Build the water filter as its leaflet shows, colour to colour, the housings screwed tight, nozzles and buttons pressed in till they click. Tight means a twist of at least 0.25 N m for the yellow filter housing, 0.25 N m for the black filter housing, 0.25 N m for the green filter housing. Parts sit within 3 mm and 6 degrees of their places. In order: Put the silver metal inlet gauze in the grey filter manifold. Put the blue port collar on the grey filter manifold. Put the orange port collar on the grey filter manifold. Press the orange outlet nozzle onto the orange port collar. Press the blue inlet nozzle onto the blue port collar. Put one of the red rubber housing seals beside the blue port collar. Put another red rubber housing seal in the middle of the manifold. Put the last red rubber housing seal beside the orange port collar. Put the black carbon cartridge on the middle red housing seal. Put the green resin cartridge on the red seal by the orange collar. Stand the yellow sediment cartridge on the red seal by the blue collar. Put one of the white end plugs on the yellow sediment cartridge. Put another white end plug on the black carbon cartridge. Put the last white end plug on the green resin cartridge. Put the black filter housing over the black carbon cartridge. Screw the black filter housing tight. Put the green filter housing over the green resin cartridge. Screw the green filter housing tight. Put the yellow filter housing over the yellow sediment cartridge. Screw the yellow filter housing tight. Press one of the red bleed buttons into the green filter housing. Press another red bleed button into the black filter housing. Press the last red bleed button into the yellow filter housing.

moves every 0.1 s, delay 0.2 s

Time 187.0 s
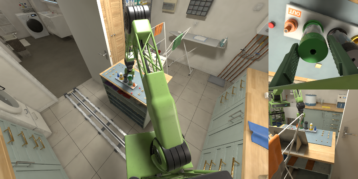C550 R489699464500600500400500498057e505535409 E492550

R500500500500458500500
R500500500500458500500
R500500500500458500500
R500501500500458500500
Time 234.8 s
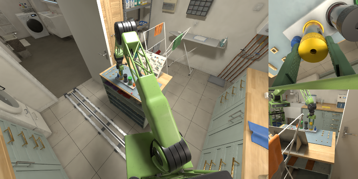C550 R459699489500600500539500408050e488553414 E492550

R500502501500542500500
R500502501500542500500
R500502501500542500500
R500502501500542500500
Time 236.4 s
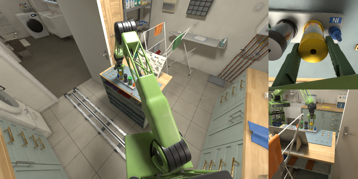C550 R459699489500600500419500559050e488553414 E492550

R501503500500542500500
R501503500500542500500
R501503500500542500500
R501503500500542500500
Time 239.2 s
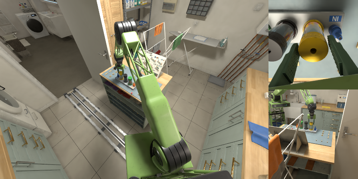C550 R459699489500600500404500527058e489553414 E492550

R500500500500458500500
R500500500500458500500
R500500500500459500500
R500500500500459500500
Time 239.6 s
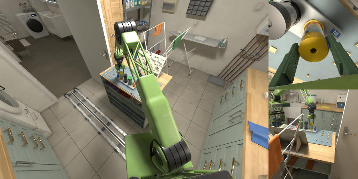C550 R459699489500600500409500458058e489553414 E492550

R500500500500458500500
R500500500500458500500
R500500500500458499500
R500500500500458499500
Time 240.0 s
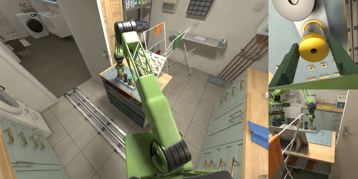C550 R459700489500600500451500413058e489553414 E492550

R499500500500458500500
R499500500500458500500
R500500500500458500500
R500500500500458500500
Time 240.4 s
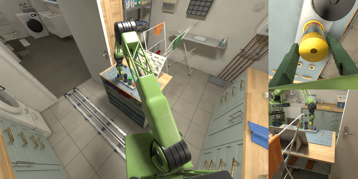C550 R459700489500600500504500400058e488553414 E492550

R500500500500458500500
R500500500500458500500
R500500499500458500500
R500500499500459500500
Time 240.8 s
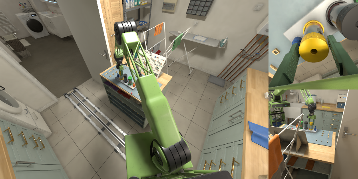C550 R459699489500600500568500427058e488553414 E492550

R500500500500461500500
R500500500500475500500
hold
hold
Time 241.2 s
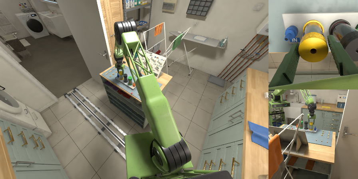C550 R459699489500600500593500464058e488553414 E492550

hold
R500500500500500500460
R500500500500500500460
R500500500500500500460
R500500500500500500460
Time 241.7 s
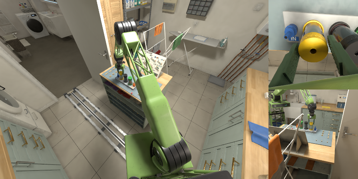C550 R459699489500600500593500464050e488553414 E492550

R500500500500500500490
R500500500500500500490
R500501500500509500490
R500501500500526500500
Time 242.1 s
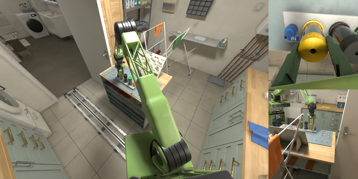C550 R459699489500600500593500463050e488553414 E492550

R500502501500537500500
R500502501500541500500
R500502501500541500500
R500502501500541500500
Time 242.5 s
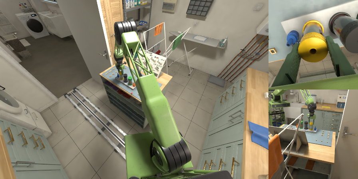C550 R459700489500600500566500425050e488553414 E492550

R500502501500542500500
R500502501500542500500
R500502501500541500500
R500502501500541500500
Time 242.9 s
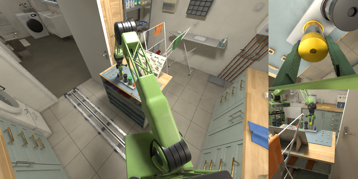C550 R459700489500600500503500400050e488553414 E492550

R500502501500541500500
R500502501500541500500
R500502501500541500500
R500502501500542500500
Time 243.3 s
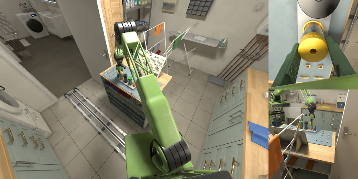C550 R459700489500600500452500412050e488553414 E492550

R500502501500542500500
R500502501500541500500
R501502501500541500500
R501503501500541500500
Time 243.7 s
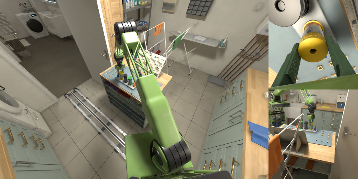C550 R459700489500600500410500457050e488553414 E492550

R501503501500541500500
R500503500500542500500
R500503500500542500500
R501503500500541500500
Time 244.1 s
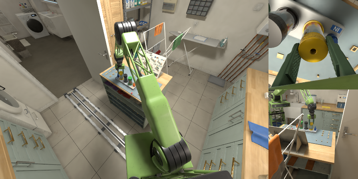C550 R459700489500600500401500517050e488553414 E492550

R501503500500541500500
R501503500500541500500
R501503500500541500500
R501503500500542500500
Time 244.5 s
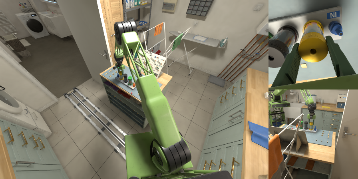C550 R459700489500600500434500575050e488553414 E492550

R500503500500542500500
R500503500500541500500
R500503500500541500500
R501503500500541500500
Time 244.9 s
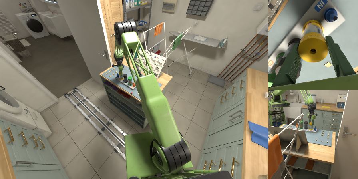C550 R459700489500600500483500598050e488553414 E492550

R500503500500537500500
R500503500500529500500
R500503500500523500500
R500503500500521500500
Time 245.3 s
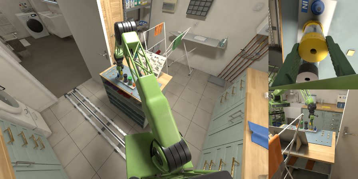C550 R459700489500600500535500594050e488553414 E492550

R500503500500516500500
R500503500500509500500
hold
hold
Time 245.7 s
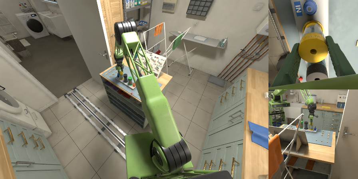C550 R459700489500600500553500585050e488553414 E492550

R500501500500502500510
R500500500500502500508
R500498500
R500495500
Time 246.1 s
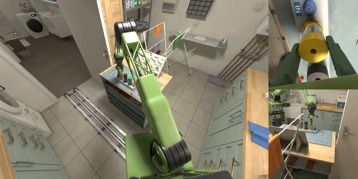C550 R459700489500600500554500584060e488553414 E492550

R500486500
R502475499500499500500
R511465495500496500500
R522464490500491500500
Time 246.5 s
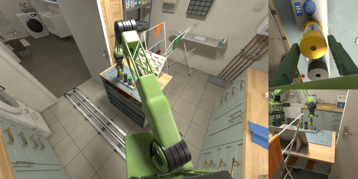C550 R459694489500600500554500584058e489549412 E492550

R538476484500485500500
R550492478500480500500
R555505476500478500500
R555511475499478499500
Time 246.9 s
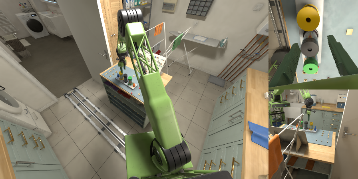C550 R474684482500600501536500593058e499536407 E492550

R555514475499478499500
R555514476500477500500
R555513476500477500500
R555514475499478500500
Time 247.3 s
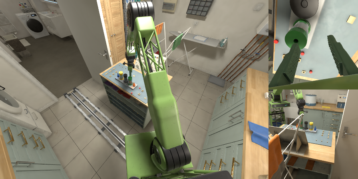C550 R501690470500600501499499600058e513531407 E492550

R555515475499478499500
R556515475500478499500
R555514475500478500500
R555514476500478500500
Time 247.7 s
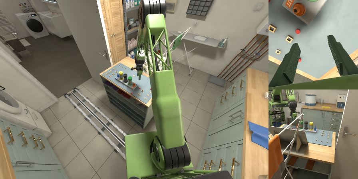C550 R521696460500600500470500595058e528529409 E492550

R554517476500478500500
R552521476499478499500
R545531480499481499500
R535538485500485500500
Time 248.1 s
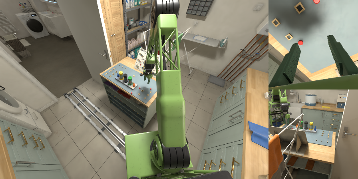C550 R547705449500600500438500578058e545531411 E492550

R521536491500492500500
R508529496
R501516499
hold
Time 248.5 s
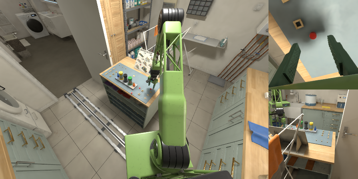C550 R554718445500600500430500571058e553542418 E492550

R500500500
R499500500500499500500
hold
hold
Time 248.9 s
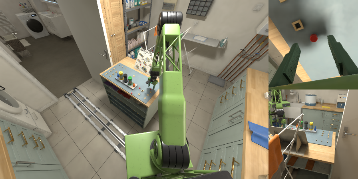C550 R554719445500600500429500571058e553543419 E492550

R500509500500500500474
R500518500
R500522500
R500518500
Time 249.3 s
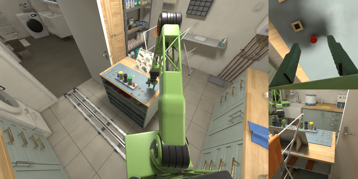C550 R554723445500600500429500571046e553546421 E492550

R500511500
hold
hold
R500500500500500500468
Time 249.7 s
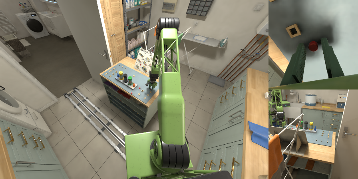C550 R554728445500600500429500571032e553551424 E492550

hold
hold
hold
hold
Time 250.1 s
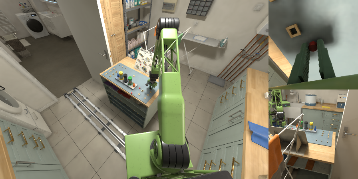C550 R554728445500600500429500571017e553551424 E492550

hold
R500498500
R500488500
R499476500
R494462501
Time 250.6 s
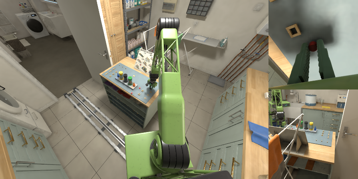C550 R554726445500600500429500571017e553549422 E492550

R486454504
R472454508
R461462511
R452473513
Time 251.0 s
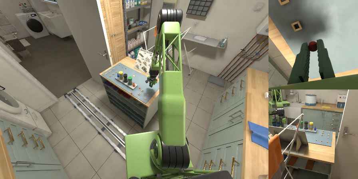C550 R548708447500600500429500571017e547534414 E492550

R448479515
R445483516
R445486515
R445486515
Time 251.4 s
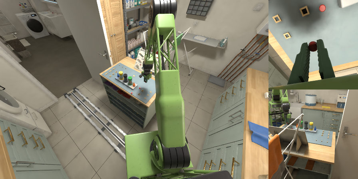C550 R526698453500600500429500571017e531528408 E492550

R445485516
R446486515
R449487514
R458490511
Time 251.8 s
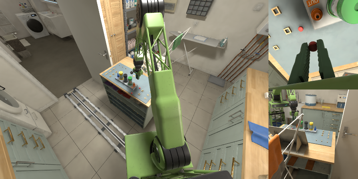C550 R506692459500600500429500571017e515527405 E492550

R470492509
R484496505
hold
hold
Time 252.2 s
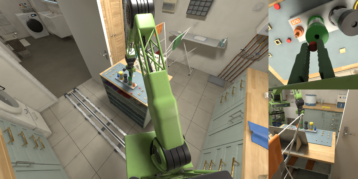C550 R490688464500600500429500571017e507528404 E492550

hold
R500508500
R499515500
R499515501
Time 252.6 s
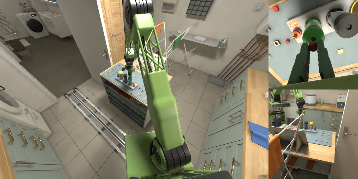C550 R489689464500600500429500571017e507529404 E492550

R500511500
R500508500
R500508500
R500505500
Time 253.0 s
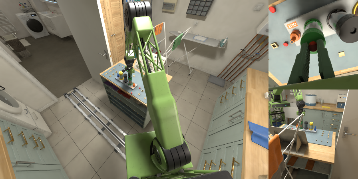C550 R489694464500600500429500571017e506532407 E492550

R500505500
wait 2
R500501500
R500499500
R500498500
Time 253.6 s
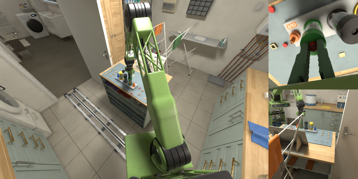C550 R489695464500600500429500571016e506532407 E492550

hold
hold
R500498500500500500515
R500497500
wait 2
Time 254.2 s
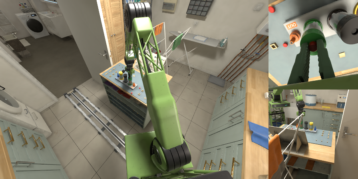C550 R489694464500600500429500571030e506532407 E492550

hold
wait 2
R500499500
R500493500
R502482499
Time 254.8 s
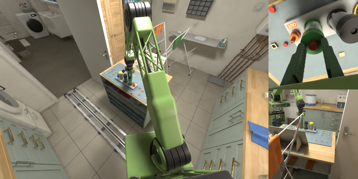C550 R489694464500600500429500571032e506532406 E492550

R509480495
R519488490
R531504485
R540518481
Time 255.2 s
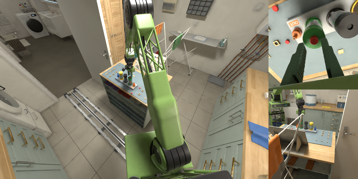C550 R492688463500600500429500571032e509526403 E492550

R543530479
R543536480
R537541482
R529546485
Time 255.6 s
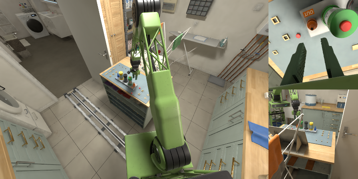C550 R508697454500600500429500571032e519529408 E492550

R519544490
R509536496
R503522498
R500510500
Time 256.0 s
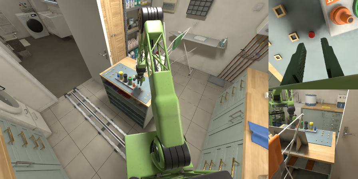C550 R519716449500600500429500571032e524542417 E492550

R500502500
hold
hold
R500509500
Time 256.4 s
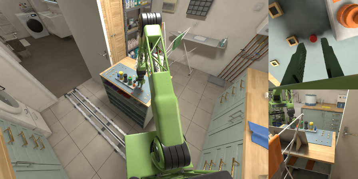C550 R519719449500600500429500571032e524544419 E492550

R500518500
R500521500
R500518500
R500511500
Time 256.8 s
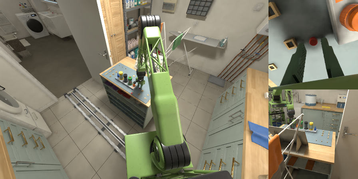C550 R519725449500600500429500571032e524549421 E492550

hold
hold
hold
R500500500500500500468
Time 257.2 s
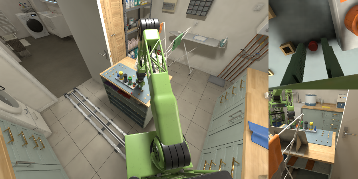C550 R519728449500600500429500571032e523552423 E492550

hold
hold
hold
hold
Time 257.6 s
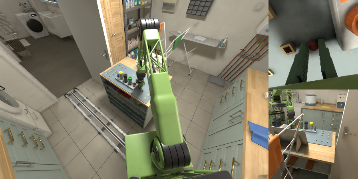C550 R519728449500600500429500571017e523552423 E492550

hold
R500498500
R500489500
R499476500
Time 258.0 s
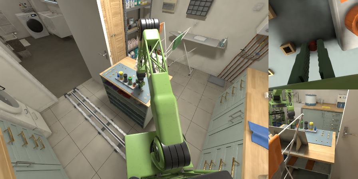C550 R519727449500600500429500571017e523552423 E492550

R497460502
R492450505
R483448510
R474452515
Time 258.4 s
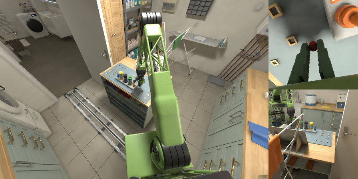C550 R518712450500600500429500571017e523539415 E492550

R466459521
R460465524
R455471526
R454474528
